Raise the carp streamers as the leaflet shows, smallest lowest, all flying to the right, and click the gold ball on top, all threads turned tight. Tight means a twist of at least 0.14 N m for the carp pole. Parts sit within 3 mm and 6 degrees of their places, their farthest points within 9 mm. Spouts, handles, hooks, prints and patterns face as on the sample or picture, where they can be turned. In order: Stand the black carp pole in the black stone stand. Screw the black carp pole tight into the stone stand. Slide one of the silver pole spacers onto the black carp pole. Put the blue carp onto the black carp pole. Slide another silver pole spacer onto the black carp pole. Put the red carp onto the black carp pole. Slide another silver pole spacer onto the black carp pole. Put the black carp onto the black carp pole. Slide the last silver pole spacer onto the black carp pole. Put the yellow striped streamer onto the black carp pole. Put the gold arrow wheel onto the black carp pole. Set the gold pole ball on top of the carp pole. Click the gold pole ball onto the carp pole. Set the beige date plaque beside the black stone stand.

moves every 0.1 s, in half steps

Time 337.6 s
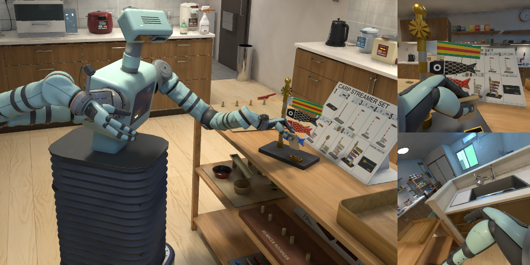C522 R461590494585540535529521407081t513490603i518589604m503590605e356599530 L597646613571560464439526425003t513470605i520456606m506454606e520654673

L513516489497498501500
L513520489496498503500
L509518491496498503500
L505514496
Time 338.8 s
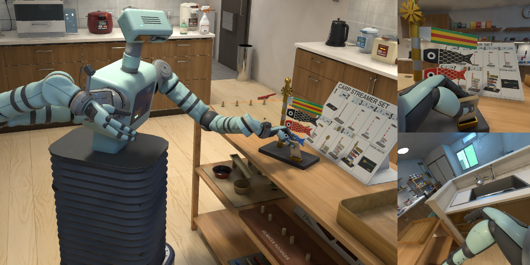C522 R461590494585540535529521407081t513490603i518589604m503590605e356599530 L599653610570561463440523424003t513470605i520456606m506454606e519654670

L502498505496500507500
L505498507494498510500
L510498508495498513500
L510500508494500515500
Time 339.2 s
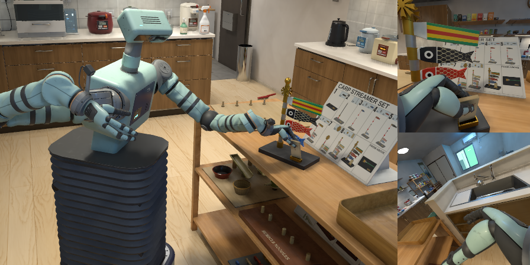C522 R461590494585539535529521407081t513490603i518589604m503590605e356599530 L600653611566564462439517423003t513470605i520456606m506454606e519654669

L508500507491500516500
L510500508491500516500e509488496
L510500508494500515500
L506500506495500513500
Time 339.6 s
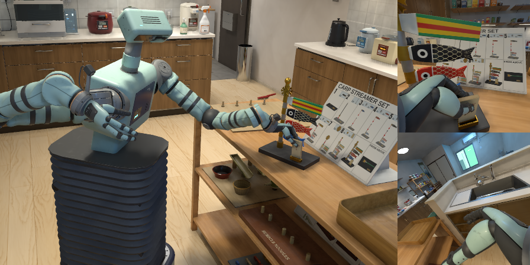C522 R461590494585540535529521407081t513490603i518589604m503590605e356599530 L602653612558570457438504422003t514470605i521456606m506454606e521651668

L504500505495502509500
L503502504
L502504501499500502500
L502506501
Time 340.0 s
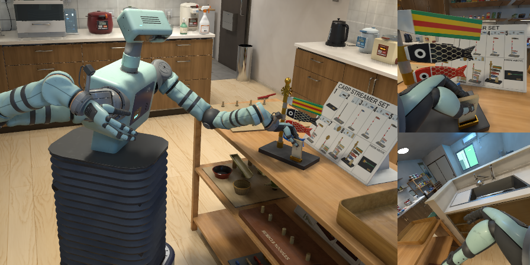C522 R461590494585539535529521407081t513490603i518589604m503590605e356599530 L603653612555571456437501422003t514470605i521456606m506454606e521651668

L502506501
hold
hold
L502494501
L500484500501500498500
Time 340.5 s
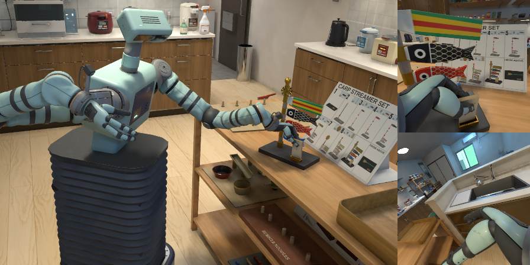C522 R461590494585539535529521407081t513490603i518589604m503590605e356599529 L603653612555571456437501422003t513470605i521456606m506454606e521651668

L492478502505500491500
L481476505507500483500
L474476506511498476500
L471478507513500473500
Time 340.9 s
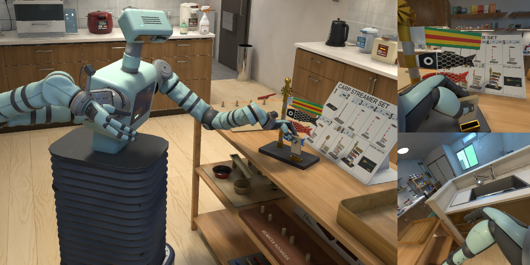C522 R461590494585539535529521407081t513490603i518589604m503590605e356599530 L600648613563566460438512422003t513470605i521455606m506454606e520653669

L478484506510500478500
L486490504505500487500
L494496503502500492500e501498510
L496498503
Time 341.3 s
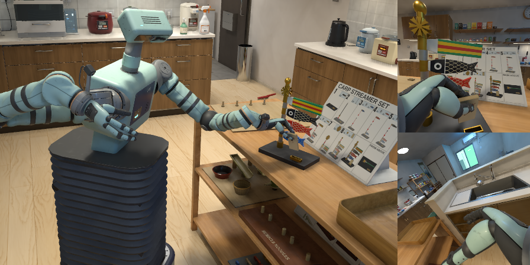C522 R462590494585540535529521407081t513490603i518589604m503590605e356599530 L597646613571560464440524423003t513470605i521455606m506454606e519654672

hold
hold
L507506495500502500500
L514516487501502498500
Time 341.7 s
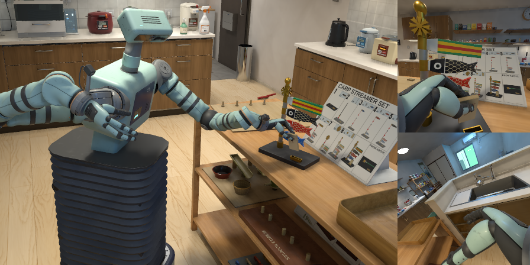C522 R461590494585539535529521407081t513490603i518589604m503590605e356599530 L598647613571560463440524424003t513470605i521455606m506454606e519654672

L514518487502500497500t502483494i498506497m499507496
L511518488
L506516494501502498500
L500510500
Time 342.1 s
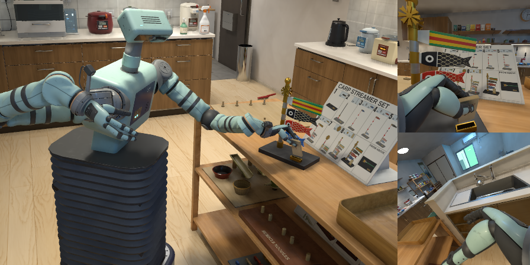C522 R462590494585540535529521407081t513490603i518589604m503590605e356599530 L600651610572559464440526424003t513471605i520456606m505454605e520653671

L496504503
L495500502
L495498502
L494498503
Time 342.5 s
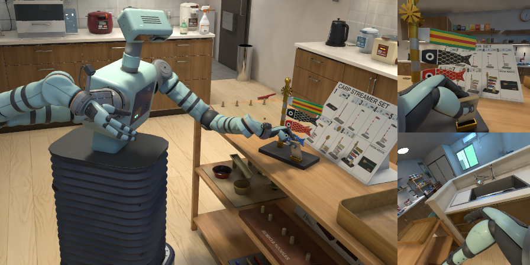C522 R461590494585540535529521407081t513490603i518589604m503590605e356599530 L600652610572559464440526425003t513471605i520456606m505454605e519654671

L494498503
hold
L499498502498500503500t502483494m500506498
L503498504496500507500
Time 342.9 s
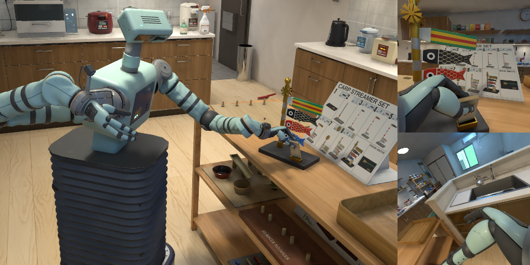C522 R461590494585540535529521407081t513490603i518589604m503590605e356599530 L599653610571560463440526425003t513471605i520456606m505454605e519654671

L506498506494498510500
L508498507492498514500
L510498508494500515500e508490498
L510500508494500515500e510488499
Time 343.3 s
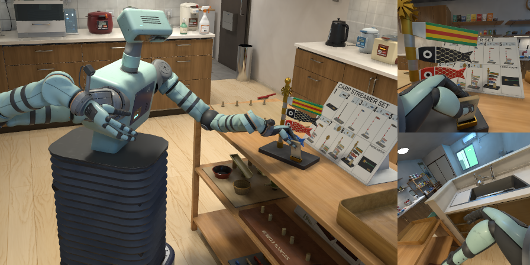C522 R461590494585539535529521407081t513490603i518589604m503590605e356599530 L601653611565565461438516423003t513471605i520456606m506454606e520653670

L510500508491500516500
L508500507492500514500
L508500507496500511500
L506502506497502510500
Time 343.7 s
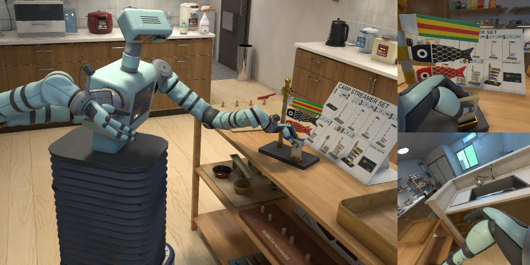C522 R461590494585539535529521407081t513490603i518589604m503590605e356599530 L602653612559569458437506423003t513471605i520456606m506454606e521651669

hold
L503504502499500502500
L503506502
hold
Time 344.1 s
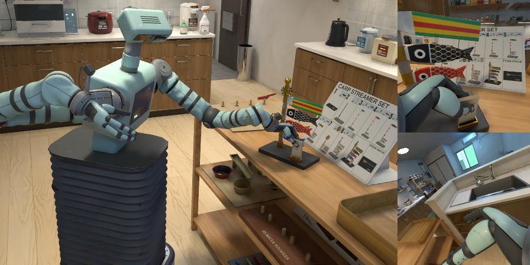C522 R461590494585539535529521407081t513490603i518589604m503590605e356599529 L603653612557570456436503423003t513471605i520456606m506454606e521650669

hold
L503506499
hold
hold
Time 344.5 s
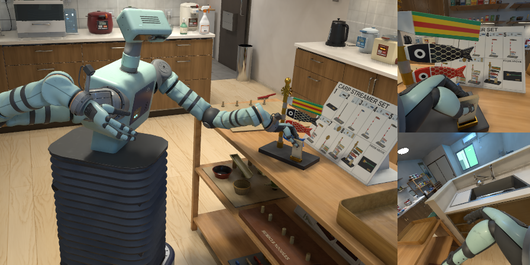C522 R461590494585539535529521407081t513490603i518589604m503590605e356599529 L603653612557570456436503423003t513471605i520456606m506454606e521650668

L502496501
L501484503501500498500
L494478503503500490500
L482476504507498483500
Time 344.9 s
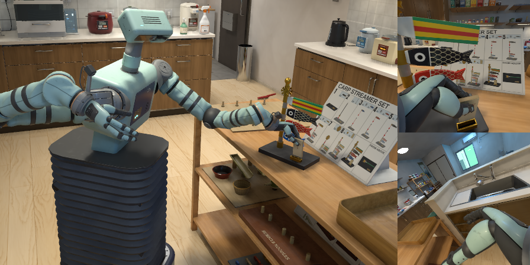C522 R462590494585540535529521407081t513490603i518589604m503590605e356599529 L603651612558569457436506423003t513471605i520456606m506454606e521651669

L473476508511498476500
L471478507513500473500
L478484506510502478500
L486490504506502485500
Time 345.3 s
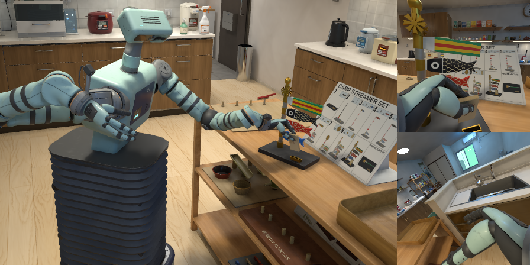C522 R461590494585539535529521407081t513490603i518589604m503590605e356599530 L598647613569562462439522424003t513471605i520456606m506454606e520654672

hold
L496498503
hold
hold
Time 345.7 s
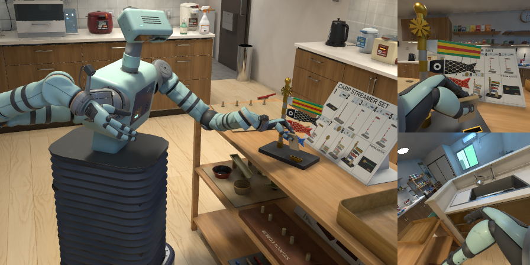C522 R461590494585540535529521407081t513490603i518589604m503590605e356599530 L597646613572559463440526425003t513471605i520456606m506454606e519654673

L503500499497500501500
L506506497495500504500e506492497
L511512492493500508500
L513516489491502509500
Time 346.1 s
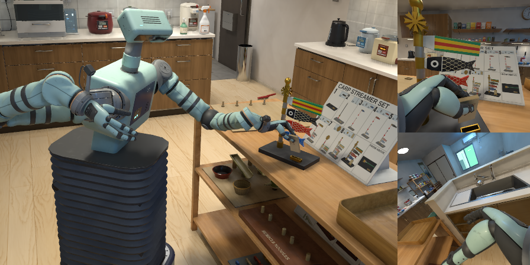C522 R461590494585540535529521407081t513490603i518589604m503590605e356599530 L599648612570560461439522424003t513471605i520456606m506454606e520653672

L509514491492502507500
L504512497t501483494i499505498m499507496
L500510500499500502500
L499508502
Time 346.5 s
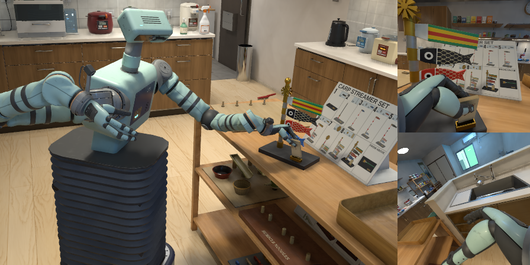C522 R461590494585540535529521407081t513490603i518589604m503590605e356599530 L600652610567561459438517424003t512471605i520456606m505454606e520653671

hold
L496498503
L494498503
L492498502
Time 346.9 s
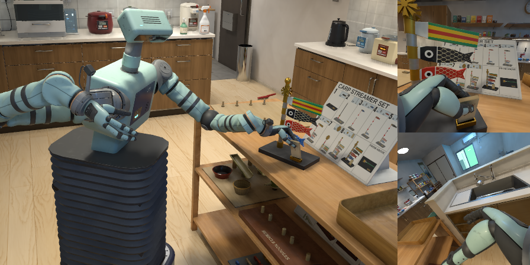C522 R461590494585540535529521407081t513490603i518589604m503590605e356599530 L600652610567561459438517424003t512471605i520456606m505454606e519654671

L495498502
L496500503
L498498503498500503500
L502498505496500507500
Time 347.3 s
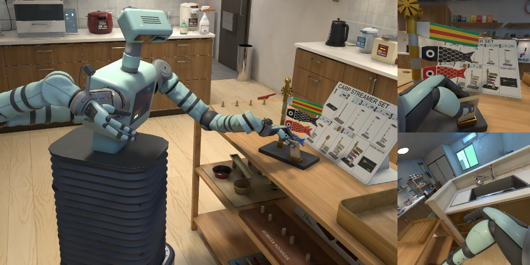C522 R461590494585539535529521407081t513490603i518589604m503590605e356599530 L599653610567562459438517424003t512471605i520456606m505454606e519654671

L506500506494500510500
L510500508492500514500
L510500508493500517500
L510500508494500515500
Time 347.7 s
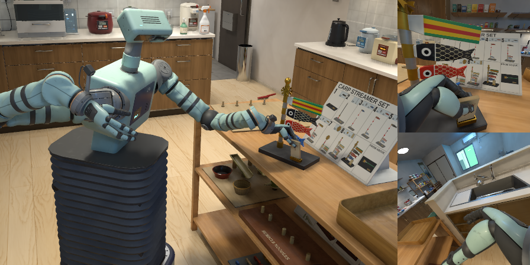C522 R461590494585539535529521407081t513490603i518589604m503590605e356599530 L601653611560566455436506423003t513471605i520456606m505454606e520653670

L510500508494500515500e509488496
L510500508494500515500e509488496
L507500508493500512500e506492497
L503500506495500509500
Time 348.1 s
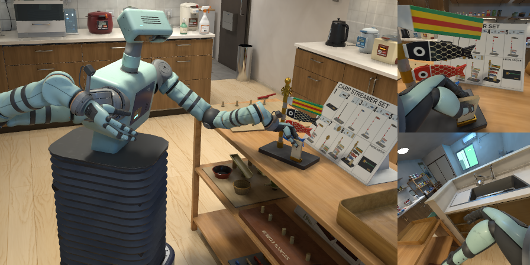C522 R461590494585540535529521407081t513490603i518589604m503590605e356599530 L602653612553570452436496423003t513471605i520456606m505454605e521651669

L503500504497500505500
L501502503
hold
L500504504
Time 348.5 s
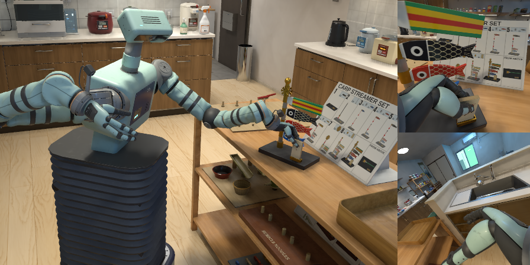C522 R461590494585539535529521407081t513490603i518589604m503590605e356599530 L603653612552570451436493423003t513471605i520456606m505454605e522650669

hold
hold
L501500503
L501498503499500502500
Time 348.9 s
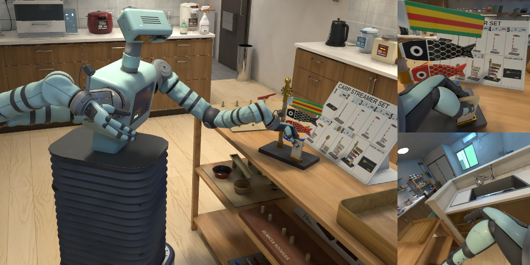C522 R461590494585539535529521407081t513490603i518589604m503590605e356599530 L603653612552570451436493423003t513471605i520456606m505454605e522650668

L500496504
L500496504499500502500
L501496503499500502500
L503496499501500503500
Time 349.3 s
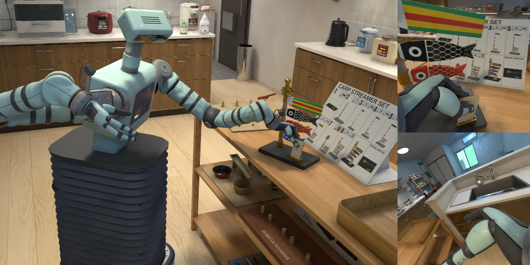C522 R461590494585540535529521407081t513490603i518589604m503590605e356599530 L604653612550571450436492424003t513471605i520456606m505454605e522650668

L504496497
L504496497503500502500
L501496498
L500496500501500503500
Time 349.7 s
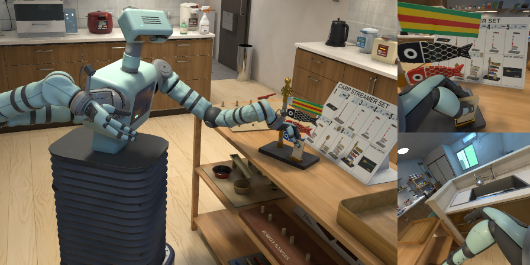C522 R461590494585540535529521407081t513490603i518589604m503590605e356599530 L604653611549572452436492423003t512471605i520456606m505454605e523648667

L498498503498500499500
L497500505496500495500
L494500506492500493500
L493500508491502491500
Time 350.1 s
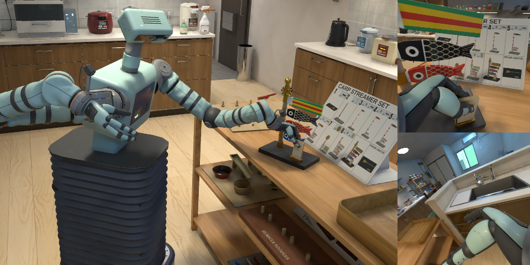C522 R461590494585540535529521407081t513490603i518589604m503590605e356599530 L604653611551570449436491424003t512471605i520456606m505454605e522650668

L494500506493502492500
L494500506494500494500
L497500505
L498502503498500499500t503483494i498505498
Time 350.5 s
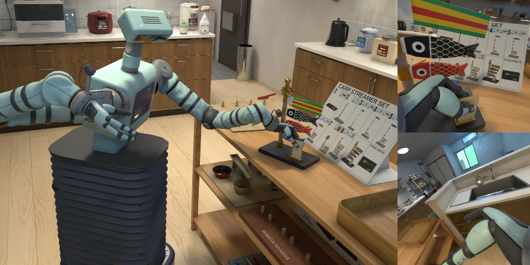C522 R461590494585540535529521407081t513490603i518589604m503590605e356599530 L603654612553565446435491424003t512471605i520456606m505454605e521652671

hold
L498500503
hold
L499498502
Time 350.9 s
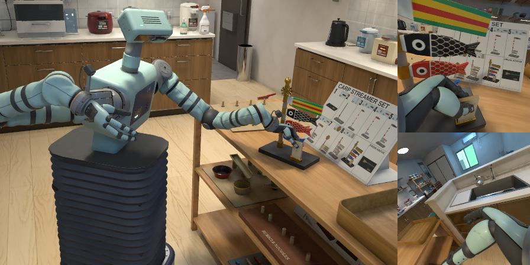C522 R461590494585540535529521407081t513490603i518589604m503590605e356599530 L603654612553565446435491424003t513471605i519456606m505454605e520653671

hold
hold
L498500503
L498502503498500499500
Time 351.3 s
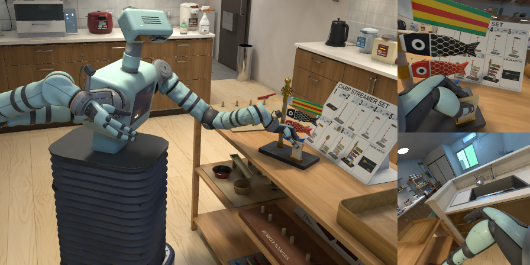C522 R461590494585540535529521407081t513490603i518589604m503590605e356599530 L603655612553565446435491424003t513471605i519456606m505454605e520653671

L496504503
hold
L499500502m500506498
L499500502
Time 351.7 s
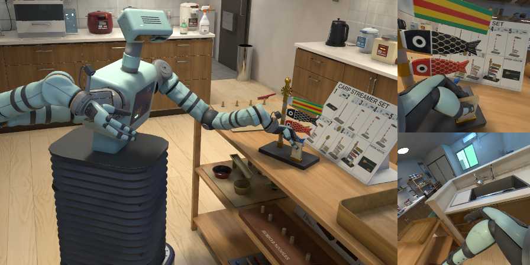C522 R461590494585540535529521407081t513490603i518589604m503590605e356599530 L603656612554565446435491425003t513471605i519456606m505454605e520653672

hold
hold
Lt501487496i500504499m499505498
Lt500495499i500501500m500502499
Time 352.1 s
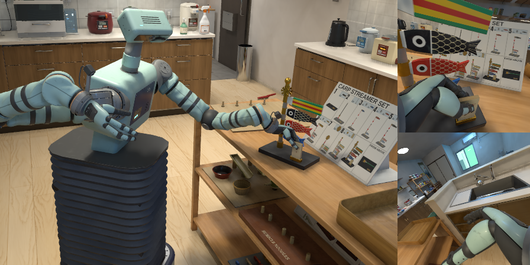C522 R461590494585540535529521407081t513490603i518589604m503590605e356599530 L603656612554565446435491425003t513471605i520456606m505454606e520653672

Lt500501500i500499500m500499500
Lt500501500i499499500m500499500
Lt500502500i500498501m500498500
Lt500501500i500496501m500497500
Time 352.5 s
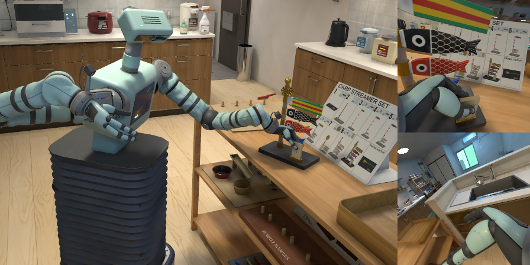C522 R462590494585540535529521407081t513490603i518589604m503590605e356599530 L603656612554565446435490424008t513474605i520454607m505452606e520653672

Lt500504499i500492500m500494500
Lt500505499i499489499m500493499
Lt500503499i500492499
Lt499500500i500496499
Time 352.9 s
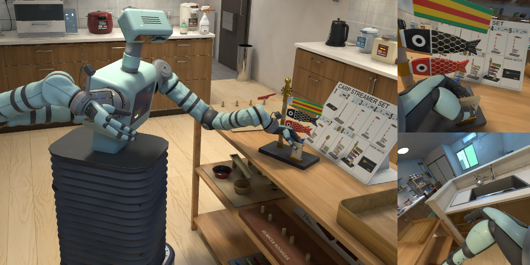C522 R461590494585540535529521407081t513490603i518589604m503590605e356599530 L603656612554565446435490425019t513477604i519446606m505446605e520653672

L498496503t500501500i501498499m500498500
L493488508t500502500i501497500m500497500
L485480515
L472466521t500501500i500499500e495508513
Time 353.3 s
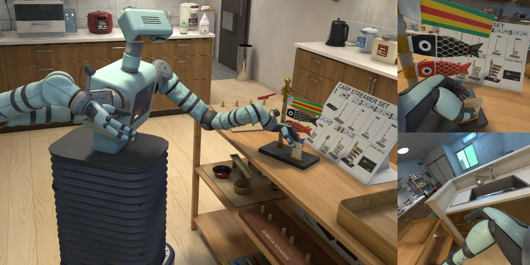C522 R462590494585540535529521407081t513490603i518589604m503590605e356599530 L601653614554565446435490425024t513479604i520442606m505442605e519654672

L460456526e491512511
L447456521e483518502
L436460512e476522489
L433464506e474524481
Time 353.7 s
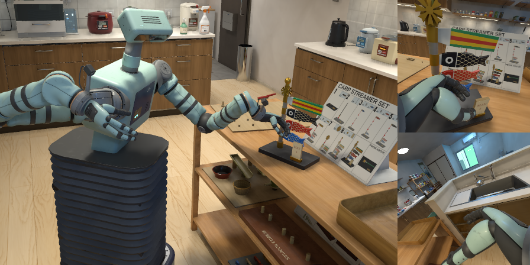C522 R461590494585540535529521407081t513490603i518589604m503590605e356599530 L589644618554564445435490425024t512479604i520443605m505442605e516658673

L437470502e475522475
L453478502
L469484503
L485490503
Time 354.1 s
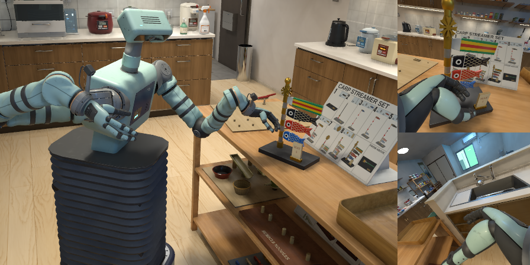C522 R461590494585540535529521407081t513490603i518589604m503590605e356599530 L580641618554565446435490425024t512479604i520443605m505442605e511662668

L495496502
hold
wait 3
L497496501
hold
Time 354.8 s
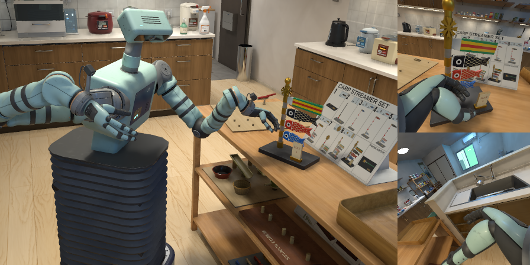C522 R461590494585540535529521407081t513490603i518589604m503590605e356599530 L579640618554565446435490425024t512479604i520443605m505442605e511662668

hold
hold
L500496512t500504500i500496500m500496500
L502492526503498499500
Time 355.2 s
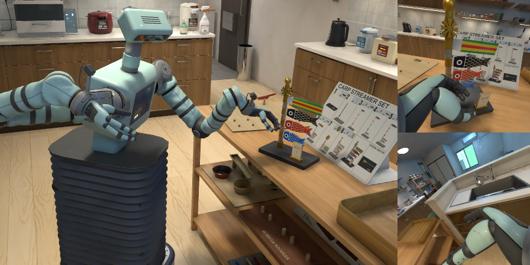C522 R461590494585540535529521407081t513490603i518589604m503590605e356599530 L580640618554565446435490424025t512480604i520442605m505441605e511662668

L503488548504496500500
L506486567507496499500e503502531
L505486581508496498500i500499500e503502548
L504486587507494495500e499504555
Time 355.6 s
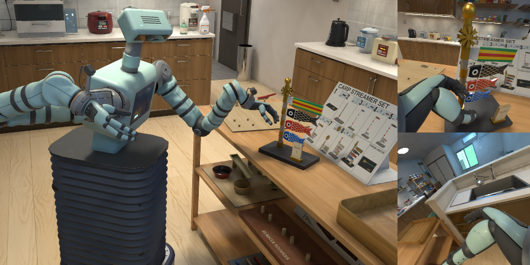C522 R461590494585539535529521407081t513490603i518589604m503590605e356599530 L581638634556567451438496422032t512483604i520439605m505438605e511663675

L509486583505496491500e499502564
L515486572500502491500e501498569
L513488551499504493500e499496555
L508492532e499496534
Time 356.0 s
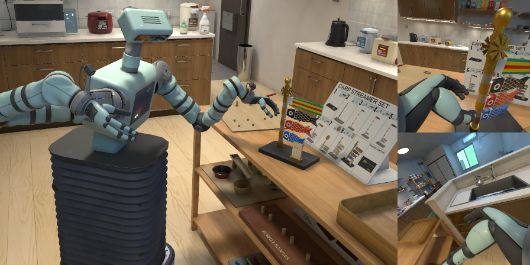C522 R461590494585540535529521407081t513490603i518589604m503590605e356599530 L584635648559564451437500423032t512483604i520438605m505438605e510663688

L503494515
hold
hold
L508506493500502500500
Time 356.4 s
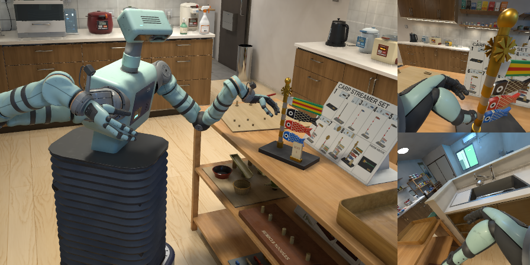C522 R461590494585540535529521407081t513490603i518589604m503590605e356599529 L584636648559564451437500423032t512483604i520438605m505438605e510663690

L519516486
L527520481
L530522475
L525518480
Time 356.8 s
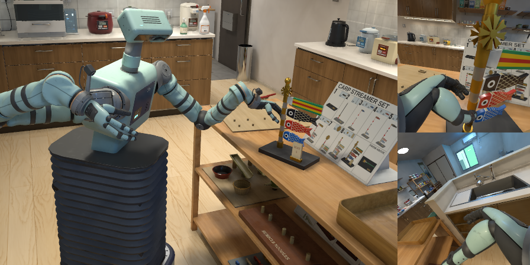C522 R462590494585540535529521407081t513490603i518589604m503590605e356599529 L591641643559564451436500423032t512483604i520438605m505438605e512661690

L516512488
L507504495
hold
hold
Lt500497500i500503500m500502500
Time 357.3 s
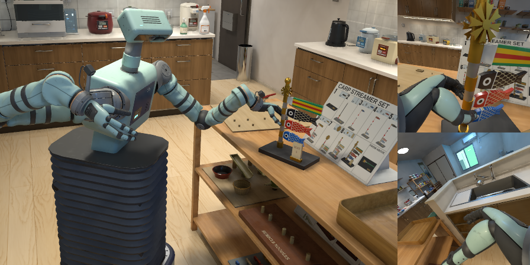C522 R461590494585540535529521407081t513490603i518589604m503590605e356599530 L592642642559564451436500423032t512483604i520438605m505438605e513661689

Lt500495500i500505500m500505500
hold
Lt500496500i500505500m500505500
Lt500496500i500505500m500505500
